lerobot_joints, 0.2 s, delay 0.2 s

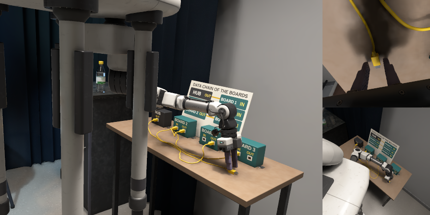R joints -16 71 97 119 -71 -78 3, 505 -356 32, -8 -25 -96, 96 -29 0, 31. Torso joints 662. Camera -561 -591 499, 85 47 -23, 49 -87 7
{"j1.pos": -15.6, "j2.pos": 71.2, "j3.pos": 97.5, "j4.pos": 118.8, "j5.pos": -70.8, "j6.pos": -77.5, "j7.pos": 2.9, "grip.pos": 28, "t1.pos": 662.5}

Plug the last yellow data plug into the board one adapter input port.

{"j1.pos": -16.1, "j2.pos": 69.8, "j3.pos": 99.6, "j4.pos": 118.1, "j5.pos": -68.4, "j6.pos": -76.2, "j7.pos": 3.5, "grip.pos": 0, "t1.pos": 662.4}
